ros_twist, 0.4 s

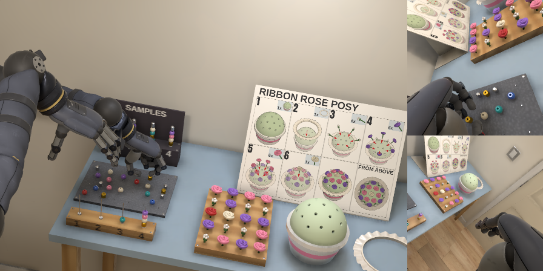R 502 -127 362, 0 0 -100, 100 0 0, 96, tips 15 -12 123, 21 106 124, 4 106 125, -13 107 122, -28 104 102. L 677 201 49, -1 0 -100, -100 -2 1, 9, tips 18 -30 106, 18 -64 108, 6 -44 74, -10 -40 66, -22 -39 59. Camera 459 -1225 1162, 21 81 -56, 98 -17 11

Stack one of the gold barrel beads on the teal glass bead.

right_twist: {linear: {x: 0.000, y: 0.000, z: 0.000}, angular: {x: 0.00, y: 0.00, z: 0.00}}
right_gripper: {position: 0.096}
right_thumb: {thumb_x: 0.000, thumb_y: 0.000, thumb_z: 0.000}
right_index: {index_x: 0.000, index_y: 0.000, index_z: 0.000}
right_middle: {middle_x: 0.000, middle_y: 0.000, middle_z: 0.000}
right_ring: {ring_x: 0.000, ring_y: 0.000, ring_z: 0.000}
right_little: {little_x: 0.000, little_y: 0.000, little_z: 0.000}
left_twist: {linear: {x: 0.042, y: 0.093, z: -0.039}, angular: {x: 0.00, y: 0.00, z: -0.25}}
left_gripper: {position: 0.009}
left_thumb: {thumb_x: 0.000, thumb_y: 0.000, thumb_z: 0.000}
left_index: {index_x: 0.000, index_y: 0.000, index_z: 0.000}
left_middle: {middle_x: 0.000, middle_y: 0.000, middle_z: 0.000}
left_ring: {ring_x: 0.000, ring_y: 0.000, ring_z: 0.000}
left_little: {little_x: 0.000, little_y: 0.000, little_z: 0.000}
